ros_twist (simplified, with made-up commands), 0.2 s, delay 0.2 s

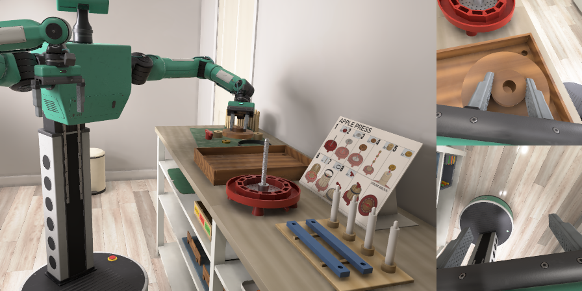R 463 -327 321, 0 0 -100, 0 -100 0, 110. L 520 409 182, 38 -63 -68, -85 -53 0, 44. Base. Camera 1496 -883 530, -62 74 -26, 76 65 5

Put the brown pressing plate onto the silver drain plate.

right_twist: {linear: {x: 0.000, y: 0.000, z: 0.000}, angular: {x: 0.00, y: 0.00, z: 0.00}}
right_gripper: {position: 0.110}
left_twist: {linear: {x: 0.212, y: -0.164, z: 0.091}, angular: {x: -0.03, y: -0.01, z: -0.01}}
left_gripper: {position: 0.034}
cmd_vel: {linear: {x: 0.000, y: 0.000}, angular: {z: 0.00}}
